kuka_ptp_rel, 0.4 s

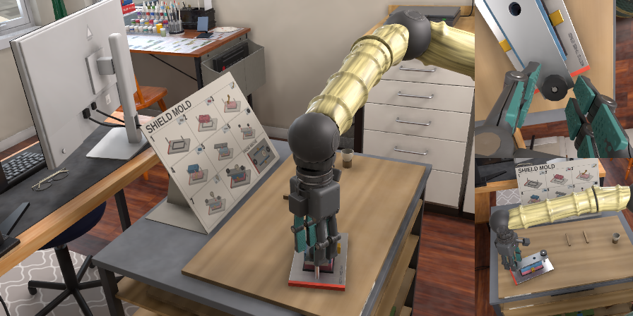R joints 110 -12 84 85 -70 -81 26, 536 401 103, 0 0 -100, -93 36 0, 42. Torso joints 432. Camera 176 1083 698, 55 -70 -46, -81 -58 -9

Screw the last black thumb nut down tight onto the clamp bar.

PTP_REL {A1 -3.67, A2 0.18, A3 3.37, A4 0.02, A5 -3.86, A6 -3.75, A7 -44.44}
SET_torso({t1 0.9})
